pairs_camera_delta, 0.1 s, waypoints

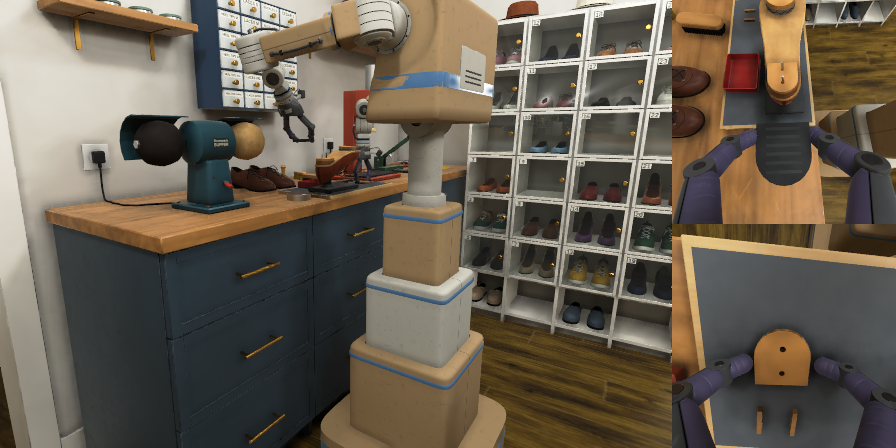R 115 -181 1807, 0 98 22, -53 19 -82, 58, tips 0 -38 137, 0 37 137. L -109 -288 1422, 33 70 63, 82 12 -57, 47, tips 0 31 146, 0 -32 146. Base. Camera 1135, 0 -98 -22

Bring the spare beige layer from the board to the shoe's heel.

R: position x=+0 y=+2 z=+0 rotation rx=-0.2 ry=+0.4 rz=+0.2 grip=-1 thumb thumb_x=+0 thumb_y=+2 thumb_z=-2 index index_x=+0 index_y=-2 index_z=-3 | L: position x=+0 y=+0 z=+1 grip=-15 thumb thumb_x=+0 thumb_y=-31 thumb_z=-12 index index_x=+0 index_y=+45 index_z=-20 | base forward=+1 left=+1 turn_left=+0.0
